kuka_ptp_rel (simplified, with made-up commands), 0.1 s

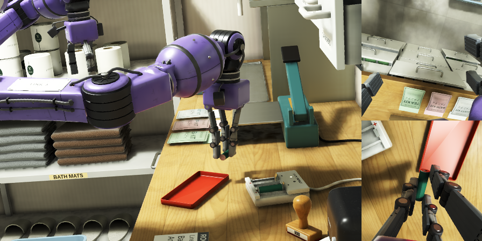R joints 96 63 -52 70 85 -102 -14, 684 -287 81, -8 2 -100, -66 75 6, 15. L joints 119 83 -63 124 113 -99 71, 452 162 222, 0 0 -100, 0 100 0, 128. Torso joints 416. Camera 170 -1532 554, 30 91 -28, 94 -34 -10

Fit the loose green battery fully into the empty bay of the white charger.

R: PTP_REL {A1 0.33, A2 -0.26, A3 0.09, A4 -3.13, A5 -0.65, A6 -0.43, A7 4.77}
R: GRIP(9.7)
